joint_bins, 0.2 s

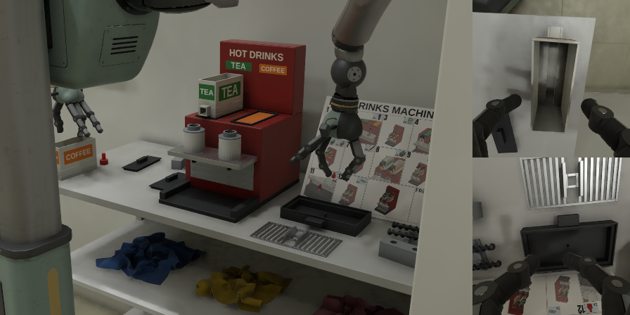R joints 98 48 -125 95 -60 5 43, 524 -318 149, -2 3 -100, -6 100 3, 25, tips 0 -22 145, 23 103 129, 0 21 146, -23 103 129. L joints 97 79 -123 102 -64 -4 24, 409 495 136, 0 0 -100, -4 100 0, 67, tips 0 43 145, 23 -100 132, 0 -41 146, -23 -102 129. Torso joints 843. Base. Camera -630 -861 576, 77 56 -30, 59 -81 2

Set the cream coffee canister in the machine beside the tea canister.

128 128 128 128 128 128 128 50 128 128 128 128 128 128 128 128 128 128 128 128 125 126 127 126 132 128 127 136 128 128 128 128 128 128 128 128 128 128 128 128 128 128 128 128
